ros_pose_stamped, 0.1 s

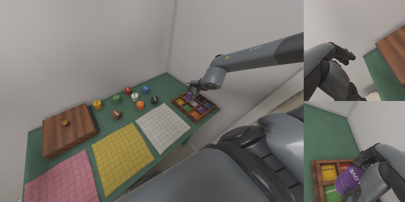R 409 -442 935, 0 1 -100, 84 -54 -1, 44, tips 17 16 123, 26 78 125, 6 77 124, -14 43 56. L 420 438 1059, 0 -1 -100, -96 -26 0, 96, tips 17 13 122, 29 -106 123, 6 -107 125, -18 -107 121. Base. Head -26 49. Camera 120 -34 1378, 59 -29 -75, -44 -90 0
right_pose: {position: {x: 0.4094, y: -0.4416, z: 0.9353}, orientation: {x: -0.878, y: -0.478, z: -0.002, w: 0.005}}
right_gripper: {position: 0.0442}
right_thumb: {thumb_x: 0.0167, thumb_y: 0.0164, thumb_z: 0.1232}
right_index: {index_x: 0.0263, index_y: 0.0775, index_z: 0.1246}
right_middle: {middle_x: 0.0056, middle_y: 0.0768, middle_z: 0.1244}
right_ring: {ring_x: -0.0136, ring_y: 0.0430, ring_z: 0.0563}
left_pose: {position: {x: 0.4196, y: 0.4377, z: 1.0591}, orientation: {x: 0.795, y: -0.607, z: 0.001, w: 0.003}}
left_gripper: {position: 0.0960}
left_thumb: {thumb_x: 0.0168, thumb_y: 0.0126, thumb_z: 0.1220}
left_index: {index_x: 0.0291, index_y: -0.1060, index_z: 0.1235}
left_middle: {middle_x: 0.0056, middle_y: -0.1069, middle_z: 0.1246}
left_ring: {ring_x: -0.0180, ring_y: -0.1070, ring_z: 0.1210}
base: {forward: 0.0000, left: 0.0000, turn_left: 0.000}
head: {pan: -0.451, tilt: 0.851}

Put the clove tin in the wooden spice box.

right_pose: {position: {x: 0.3914, y: -0.4631, z: 0.9263}, orientation: {x: -0.882, y: -0.470, z: -0.001, w: 0.004}}
right_gripper: {position: 0.0293}
right_thumb: {thumb_x: 0.0184, thumb_y: 0.0355, thumb_z: 0.1195}
right_index: {index_x: 0.0255, index_y: 0.0662, index_z: 0.1228}
right_middle: {middle_x: 0.0056, middle_y: 0.0678, middle_z: 0.1223}
right_ring: {ring_x: -0.0135, ring_y: 0.0431, ring_z: 0.0562}
left_pose: {position: {x: 0.4197, y: 0.4377, z: 1.0591}, orientation: {x: 0.795, y: -0.607, z: 0.001, w: 0.003}}
